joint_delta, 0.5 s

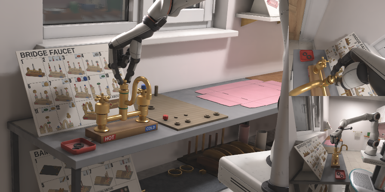R joints -26 9 102 19 50 -68, 539 350 194, 0 1 -100, 46 89 1, 0, tips 7 56 176, 35 77 178, 9 64 101, -14 59 90, -31 58 81. Torso joints 407. Base. Camera -927 921 559, 88 -39 -26, -39 -92 4

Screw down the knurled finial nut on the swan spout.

R501500500500500499500t514500498i491498497m500500500r500500500l501500500 B500500500
